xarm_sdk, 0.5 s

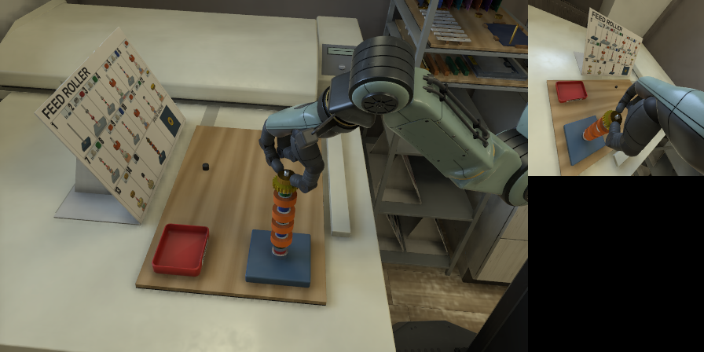R 574 1 218, 0 0 -100, 54 -84 0, 12, tips 21 35 129, 23 77 131, 8 54 76, -14 52 68. Base. Camera 660 531 663, -7 -77 -64, -100 6 3
arm.set_servo_cartesian([574.3, 0.9, 218.4, 180.0, -0.2, 32.6])
arm.set_gripper_position(87)
arm.move_thumb(21.4, 34.5, 128.5)
arm.move_index(23.5, 76.6, 130.7)
arm.move_middle(8.4, 54.3, 75.8)
arm.move_ring(-14.1, 51.7, 67.9)
base.move(0.0, 0.0, 0.0)

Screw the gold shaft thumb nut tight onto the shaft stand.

arm.set_servo_cartesian([577.7, 1.2, 217.0, 180.1, -0.1, 52.9])
arm.set_gripper_position(96)
arm.move_thumb(21.5, 33.5, 128.6)
arm.move_index(23.5, 77.6, 130.7)
arm.move_middle(8.4, 53.5, 76.3)
arm.move_ring(-14.2, 51.7, 67.9)
